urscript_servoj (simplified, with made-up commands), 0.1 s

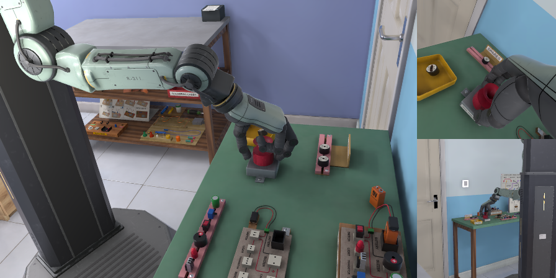R joints -23 -1 94 17 -60 -21, 488 260 48, -6 7 -100, 75 67 0, 51, tips 20 21 149, 30 91 150, 8 91 150, -13 48 80. Torso joints 680. Base. Camera 897 -296 529, -61 58 -53, 73 67 -10
servoj([-0.4079, -0.0123, 1.6333, 0.3042, -1.0420, -0.3653])
rq_move(141)
set_thumb([0.020, 0.021, 0.149])
set_index([0.030, 0.091, 0.150])
set_middle([0.008, 0.091, 0.150])
set_ring([-0.013, 0.048, 0.080])
set_torso([0.680])
set_base([0.000, 0.000, 0.0000])

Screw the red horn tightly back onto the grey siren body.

servoj([-0.3489, 0.0445, 1.5716, 0.4650, -1.1522, -0.6830])
rq_move(142)
set_index([0.031, 0.091, 0.150])
set_middle([0.008, 0.092, 0.150])
set_ring([-0.013, 0.048, 0.079])
set_base([0.000, 0.000, 0.0001])
